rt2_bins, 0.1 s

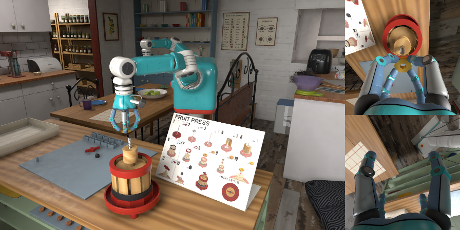R 394 -281 319, 0 0 -100, 0 100 0, 126, tips 0 -73 123, 72 0 123, 0 72 123, -72 0 123. L 201 799 302, 0 0 -100, -23 97 0, 31, tips 0 22 123, 20 0 124, 0 -23 123, -24 0 123. Base. Camera -94 1620 632, 15 -94 -31, -99 -15 0

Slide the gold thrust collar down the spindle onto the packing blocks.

0 128 128 128 128 128 128 0 128 128 128 128 128 128 128 128 128 128 128 128 125 130 126 128 128 128 222 128 128 128 128 128 128 128 128 128 128 128 128 128 128 128
